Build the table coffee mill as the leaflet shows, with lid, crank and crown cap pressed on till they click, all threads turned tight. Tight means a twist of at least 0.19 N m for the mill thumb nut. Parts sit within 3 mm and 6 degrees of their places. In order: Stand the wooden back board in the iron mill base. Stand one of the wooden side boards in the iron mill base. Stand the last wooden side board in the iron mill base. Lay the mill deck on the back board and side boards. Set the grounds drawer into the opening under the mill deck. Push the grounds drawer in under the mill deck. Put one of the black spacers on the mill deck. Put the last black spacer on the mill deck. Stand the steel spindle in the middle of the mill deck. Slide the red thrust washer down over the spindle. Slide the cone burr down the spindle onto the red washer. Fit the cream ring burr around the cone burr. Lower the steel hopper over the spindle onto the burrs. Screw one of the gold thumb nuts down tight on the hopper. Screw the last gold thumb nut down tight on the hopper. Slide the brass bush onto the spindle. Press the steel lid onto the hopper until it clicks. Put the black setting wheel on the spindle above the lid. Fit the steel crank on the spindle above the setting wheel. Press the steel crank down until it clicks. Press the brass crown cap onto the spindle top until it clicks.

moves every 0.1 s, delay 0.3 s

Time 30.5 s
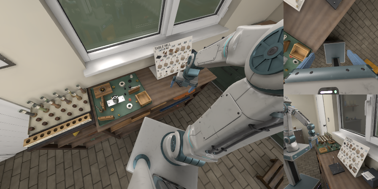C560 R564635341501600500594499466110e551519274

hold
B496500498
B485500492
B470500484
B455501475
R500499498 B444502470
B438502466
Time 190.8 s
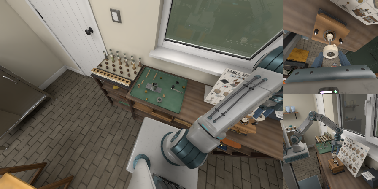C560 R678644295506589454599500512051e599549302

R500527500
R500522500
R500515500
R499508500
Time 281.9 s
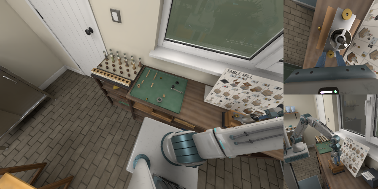C560 R692659289500600500497500600032e620553267

R500500500500502500500
R501500500500511500500
R501500500500523500500
R501500500500538499500
R501500500500549499500
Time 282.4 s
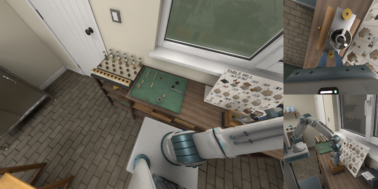C560 R692659289500600500499500600024e620553267

R501500500500555499500
R501500500500556500500
R501500500500556500500
R501500500500556500500e495502520
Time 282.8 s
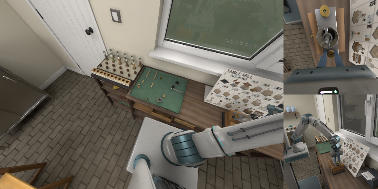C560 R692659289501600500552499586024e619553270

R501500499500557500500
R500500499500557500500
R500500499500556500500
R500500499500556500500
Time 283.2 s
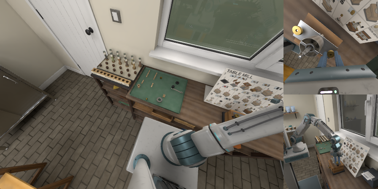C560 R692659290501600500597499524024e617553277

R500500499500556500500
R500500499500556500500
R500500499500556500500e495507521
R500500499500556500500
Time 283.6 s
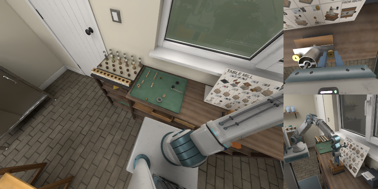C560 R692659289501600500586499448024e616554284

R499500499500556500500
R499500499500556501500
R499500499500556501500
R499500499501556501500
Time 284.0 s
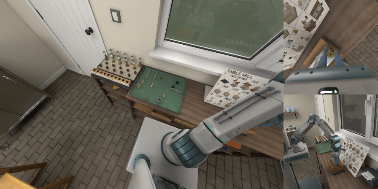C560 R692659289501600500524499403024e614557292

R499500500501556500500
R499500500500557500500
R499500500500557500500e497513518
R500500500501556500500
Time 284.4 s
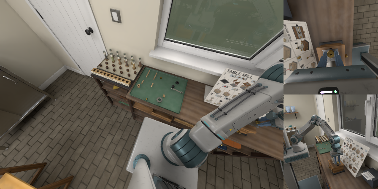C560 R692660289501600500449500414024e613560298

R500500500501556500500
R500500500501556500500
R500500500500556500500
R500500500500556500500e497514514
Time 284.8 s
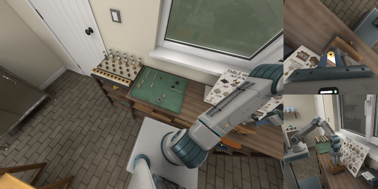C560 R692660289500600500403500475024e612565304

R500500500500556500500
R500500500501556500500
R500500500501556500500
R501500500501553500500
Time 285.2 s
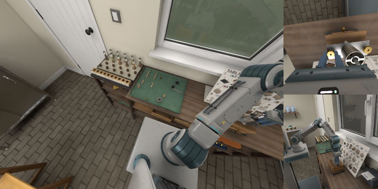C560 R691660289500600500414501551024e611569309

R501500500501535500500e500510507
hold
R501500500500502500500
hold
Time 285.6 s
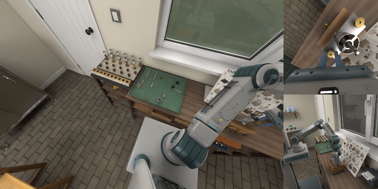C560 R691660289501600500471500596024e610574313

hold
R501500500500500500510
R501500500500500500509
hold
R499500500500499500500
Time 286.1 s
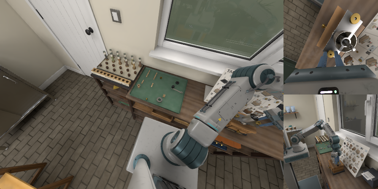C560 R691660289500600500477500597024e610575314

R499499500500493500500
R500499500500483500500
R500499499500470500500
R500499499499456500500
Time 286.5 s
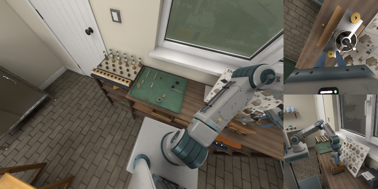C560 R691660289500600500477500597033e610575314

R500500500499447499500
R500500501499444499500e501489491
R500500500500444500500
R500499499499444500500
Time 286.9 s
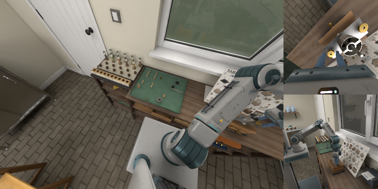C560 R691659289500600500442500581033e610572312

R500499499499444500500
R500500500499444500500
R500500501500444500500e503490488
R500500500500444500500
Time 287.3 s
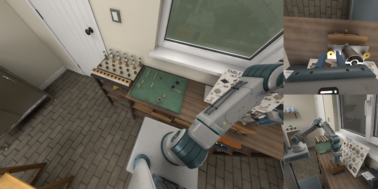C560 R692659289500600500403500526033e611567307

R499500500500444500500
R500499500499444500500
R500499500499444500500
R500499500499444500500
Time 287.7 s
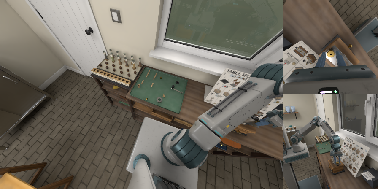C560 R692659289501600500418500442033e612563302

R500500500500444500500
R500500500500444500500e503493486
R500500500500444500500
R500500500500444500500
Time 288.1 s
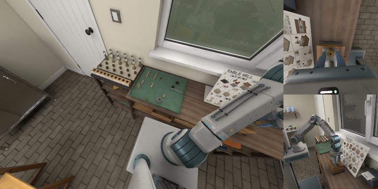C560 R692659289501600499483499401033e613559296

R500500500500444500500
R500500500499444500500
R500499501500444499500
R500499501500444499500
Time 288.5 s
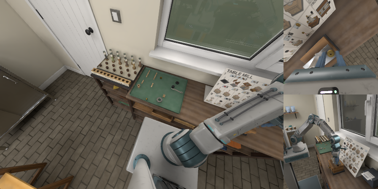C560 R692659289501600500557499418033e615556289

R500500499500444500500
R499500500499444500500
R500500500500444500500e503499486
R500500500500444500500
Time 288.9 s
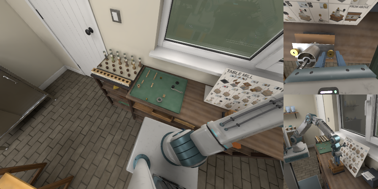C560 R692659289502600500598498482033e616554282

R500500500500444500500
R500500500500444500500
R499499500500444500500
R499500500500444500500
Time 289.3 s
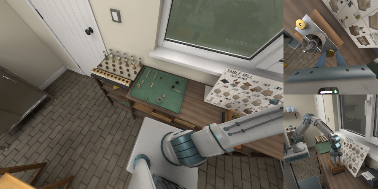C560 R692659289501600500587499549033e618553276

R500500501500455500500
R500501500500476500500e504502487
hold
hold
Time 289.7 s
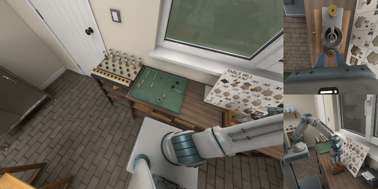C560 R692658289501600500518500598033e619553269

hold
hold
R500500500
R500500500500500500467
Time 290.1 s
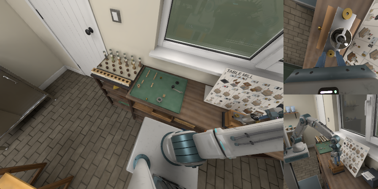C560 R692659289501600500497500600033e620553265

hold
hold
hold
R500500500500502500500
R500500500500511500500
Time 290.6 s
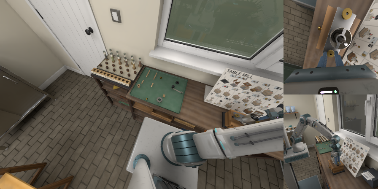C560 R692659289501600500497500600024e620553265

R500501500500522500500
R500501500500537500500
R500501500500549500500
R500501500500555500500
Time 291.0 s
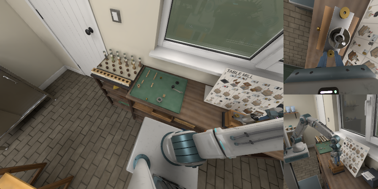C560 R692659289501600500507500600024e620553266

R500501500500556500500
R500501500500557500500
R500501500500557500500
R500501500500556500500
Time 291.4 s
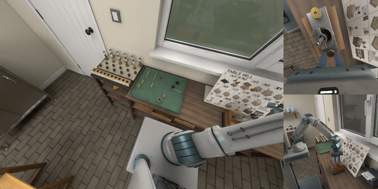C560 R692659289501600500567499574024e619553271

R500501500500556500500
R500501500500556500500
R500501499500556500500
R500501499500556500500
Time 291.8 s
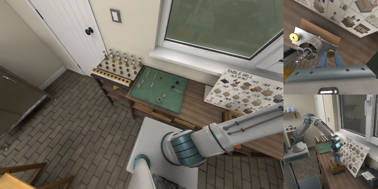C560 R692659289501600500600499505024e617553277

R500501499500556500500
R500501499500556500500
R500501499500556500500e496507521
R500501499500557500500
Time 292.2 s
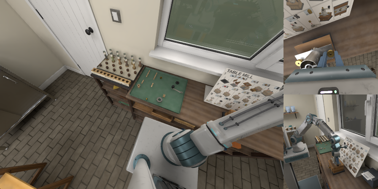C560 R692659289501600500574499433024e616554284

R500501499500557500500
R500501499500556500500
R500500499501556500500
R500500499501556500500
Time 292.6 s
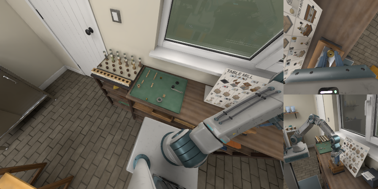C560 R692659289501600500515499401024e614557292

R500500499501556500500
R500500499500556500500
R500500499500556500500e497513517
R500500499500556500500
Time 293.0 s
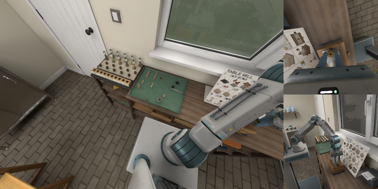C560 R692660289501600499433500426024e613560298

R500500499500556500500
R500500499500556500500
R500500499501557500500
R500500499501557500500
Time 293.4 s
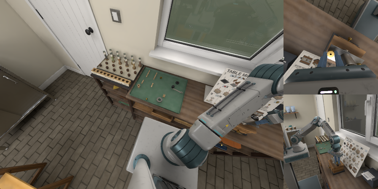C560 R692660289500600499400500494024e612565304

R500500500501556500500e498514513
R500500500500556501500
R500500500500553501500
R500500499500534500500
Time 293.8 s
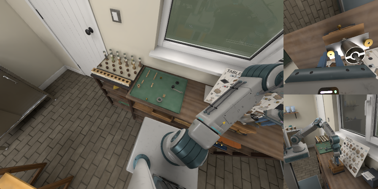C560 R692660289501600500426500567024e611569309

R500500499500514499500
hold
hold
R500500499500500500510
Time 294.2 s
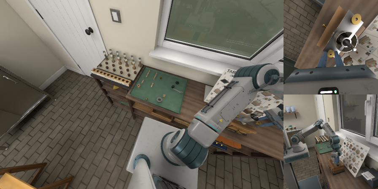C560 R691660289500600500475500597024e610574313

R500500499500500500509
hold
hold
R499500501500498501500
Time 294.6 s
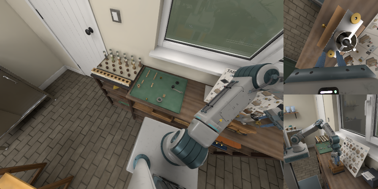C560 R691660289501600500476501597034e610573313

R500499501500489500500
R500499500500478500500
R500499500500464500500
R500499500499454500500e501492493
R500500500499448500500
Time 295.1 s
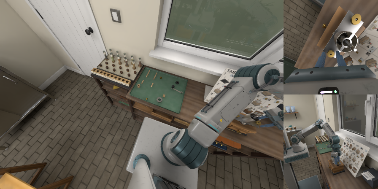C560 R691660289500600500471500596033e610573312

R500500500499447500500
R500499499500447500500
R500500500500447500500
R500500500500447500500e502490489
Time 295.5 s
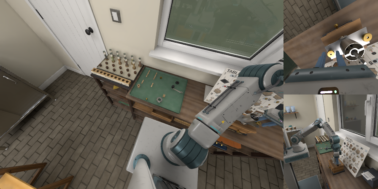C560 R691659289500600499423501564033e611570309

R500500500500446500500
R500499500499446500500
R500499500499447500500
R500500500500447500500
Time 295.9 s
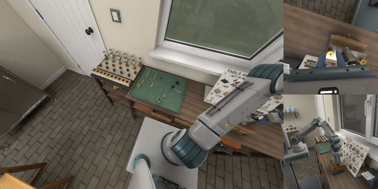C560 R692659289500600499400500504033e612565305

R500500500500447500500
R500500500500447500500
R500500500500447500500e502493488
R500500500500447500500
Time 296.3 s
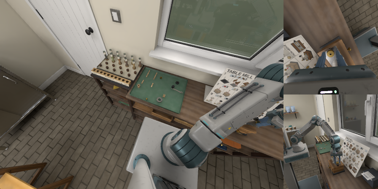C560 R692659289501600499430500428033e613561299

R500500500499446500500
R500499500499446500500
R500500501500450500500
R500503500500468500500
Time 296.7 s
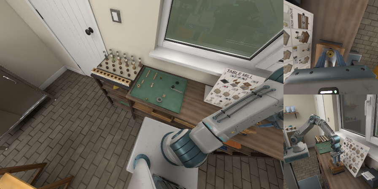C560 R692659289501600500497500400033e614558293

R500506500500487500500
hold
R500502500
hold
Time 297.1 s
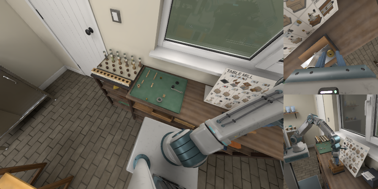C560 R692660289501600500558499419033e615556288

hold
hold
R500500500500500500467
hold
hold
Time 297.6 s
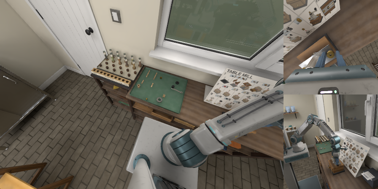C560 R692661289501600500559499420033e615556288

hold
R500500500500506500500
R500500500500516500500
R499500500500529500500
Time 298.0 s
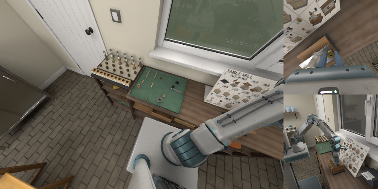C560 R692661289501600500559499420024e616556288

R499500500500542500500
R499500500500551500500
R499500500500554500500
R499500500501555500500
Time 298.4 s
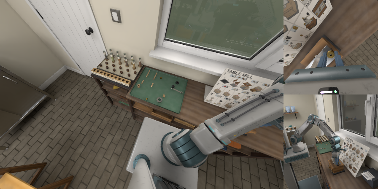C560 R692661289501600500542499409024e615557289

R499499499501555500500e496510518
R499499499501555500500
R499499499500554500500
R499499500500554500500
